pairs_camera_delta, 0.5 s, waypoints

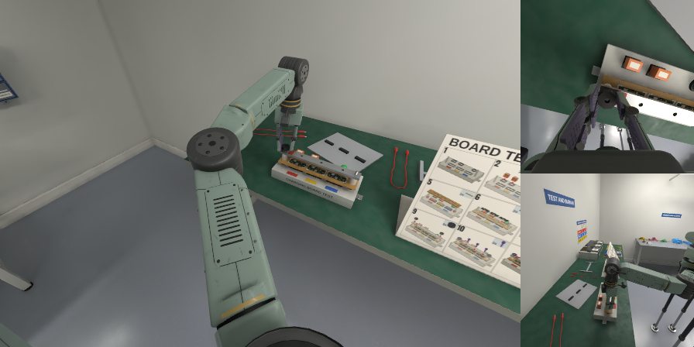R 92 -103 741, 0 75 66, 96 17 -20, 29. Base. Head 23 41. Camera 535, 0 -75 -66

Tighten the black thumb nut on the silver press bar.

position x=+1 y=+1 z=-1 rotation rx=+0.0 ry=+4.9 rz=+4.3 grip=+15 | base forward=+0 left=+0 turn_left=+0.0
